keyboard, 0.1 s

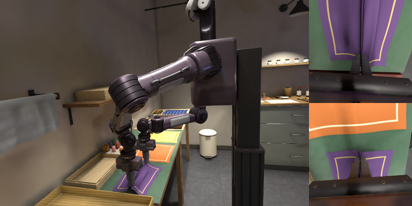R -81 481 921, 0 100 0, 95 0 -30, 3. L -142 482 731, 0 100 0, 95 0 -31, 3. Base. Camera 519, -1 17 99, 100 7 0

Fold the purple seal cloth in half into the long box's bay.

R> r11 L> r11
